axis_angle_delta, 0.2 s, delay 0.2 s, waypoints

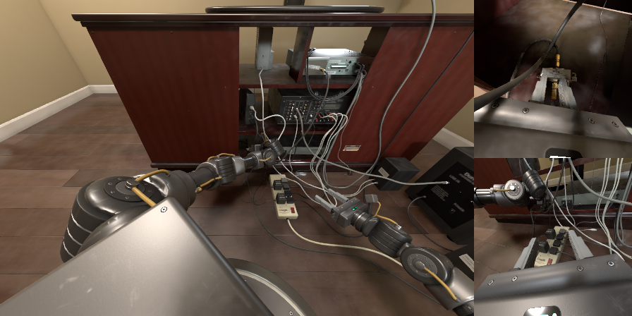R 614 73 96, 32 92 -24, 94 -33 0, 60. L 707 514 28, 22 77 -60, 88 -42 -21, 24. Head 45 41. Camera 110 59 617, 53 53 -66, 70 -71 0

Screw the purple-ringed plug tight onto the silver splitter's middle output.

right position: 0.0 0.0 0.0
left position: 0.8 -0.3 -0.2; rotation: 0.46 0.89 0.06 0.9; gripper: 1.0
head: 0.1 0.0
